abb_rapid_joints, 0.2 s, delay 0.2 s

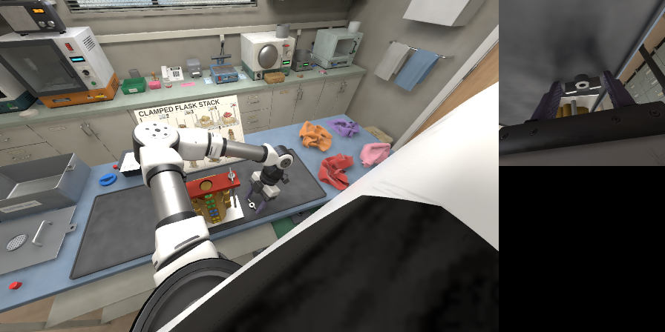R joints -1 100 110 116 77 95 -22, 496 -236 23, -1 50 -86, -100 -1 1, 65. Torso joints 672. Base. Camera 235 -44 611, 55 -37 -75, -56 -83 0
MoveAbsJ [-0.7,100.1,110.2,115.8,77.1,95.3,-21.9], vmax, fine, tool0;
g_MoveTo 64.5;
Set_torso [671.6];
Set_base [0.0,0.0,0.0];

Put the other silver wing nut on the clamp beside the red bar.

MoveAbsJ [-0.7,100.1,110.2,115.7,77.1,95.3,-21.8], vmax, fine, tool0;
g_MoveTo 41.5;
